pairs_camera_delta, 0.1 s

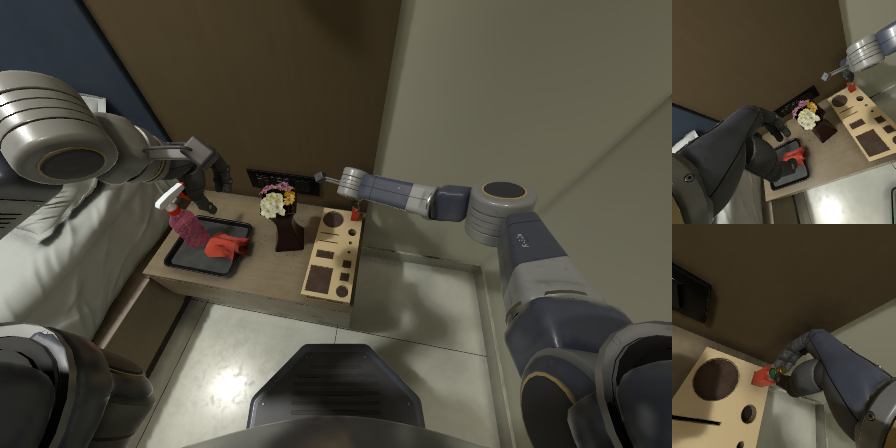R 70 -74 822, 1 56 83, 35 -78 52, 5, tips 15 37 124, 24 56 125, 6 58 125, -10 43 56, -22 42 51. L -215 -50 440, 0 58 82, -9 81 -57, 36, tips 15 -21 124, 24 -72 125, 6 -72 126, -10 -41 66, -21 -39 59. Base. Head 0 54. Camera 756, 0 -58 -82

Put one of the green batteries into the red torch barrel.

R: position x=-1 y=+1 z=+3 rotation rx=+0.1 ry=-0.1 rz=+0.0 grip=-5 thumb thumb_x=+1 thumb_y=+6 thumb_z=-2 index index_x=-1 index_y=-3 index_z=-1 middle middle_x=+0 middle_y=-3 middle_z=-2 ring ring_x=+0 ring_y=+0 ring_z=+0 little little_x=+0 little_y=+0 little_z=+0 | L: position x=+0 y=+0 z=+0 grip=+1 thumb thumb_x=+0 thumb_y=+0 thumb_z=+0 index index_x=+0 index_y=+0 index_z=+0 middle middle_x=+0 middle_y=+0 middle_z=+0 ring ring_x=+0 ring_y=+0 ring_z=+0 little little_x=+0 little_y=+0 little_z=+0
